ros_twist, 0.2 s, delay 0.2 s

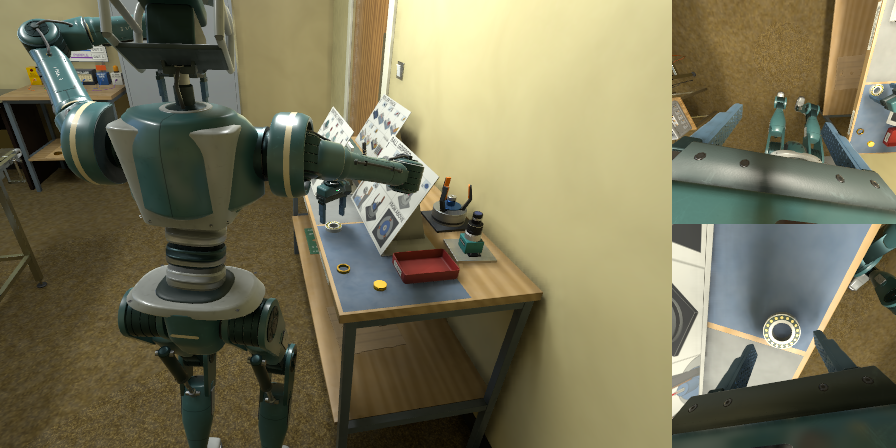R 428 -274 50, 0 0 -100, -75 66 0, 80. L 382 166 420, 0 0 -100, 0 -100 0, 110. Base. Camera -734 -360 684, 87 5 -50, 8 -100 3

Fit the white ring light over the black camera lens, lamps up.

right_twist: {linear: {x: -0.013, y: -0.021, z: -0.075}, angular: {x: 0.00, y: 0.00, z: 0.00}}
right_gripper: {position: 0.080}
left_twist: {linear: {x: 0.000, y: 0.000, z: 0.000}, angular: {x: 0.00, y: 0.00, z: 0.00}}
left_gripper: {position: 0.110}
cmd_vel: {linear: {x: 0.000, y: 0.000}, angular: {z: 0.00}}
